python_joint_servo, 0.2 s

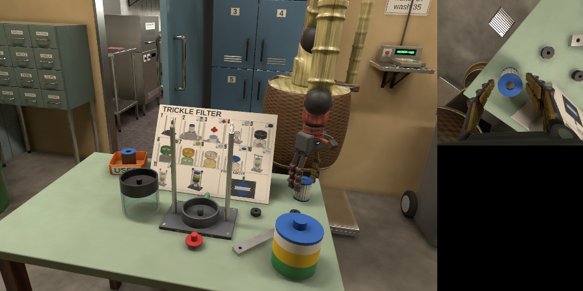R joints 10 18 53 100 -1 10 134, 431 -70 65, -1 0 -100, 60 -80 0, 77. Torso joints 305. Camera 1337 -331 572, -92 -3 -40, -5 100 4
arm.servo_j([0.173, 0.313, 0.918, 1.742, -0.025, 0.169, 2.346])
arm.gripper.move(0.077)
torso.move(0.305)

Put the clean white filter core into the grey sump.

arm.gripper.move(0.041)
